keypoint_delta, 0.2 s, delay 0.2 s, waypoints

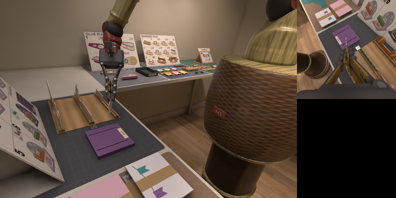R -119 256 560, 9 79 -60, -100 4 -9, 1. Camera 356, 3 42 91, 100 -8 0

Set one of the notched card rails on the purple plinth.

R535497457454499492463499503
